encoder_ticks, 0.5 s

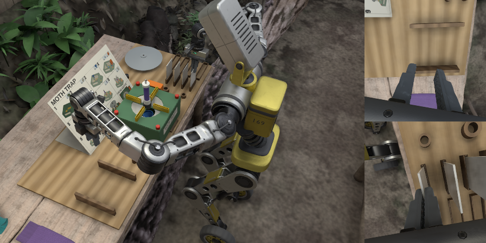R joints 106 76 -108 129 -83 77 -39, 330 -253 130, 0 17 -98, 100 1 0, 2. L joints 123 63 -108 80 -78 104 -89, 456 420 283, 0 0 -100, -97 25 0, 29. Torso joints 347. Base. Camera -113 1003 1289, 24 -60 -76, -92 -40 3
3253,2908,814,3516,1108,2928,1608,2,3443,2762,823,2953,1165,3230,1040,29,347,0,0,2048

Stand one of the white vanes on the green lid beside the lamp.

3359,2834,942,3504,1279,3058,1699,0,3443,2762,822,2952,1165,3229,1039,29,347,0,0,2048
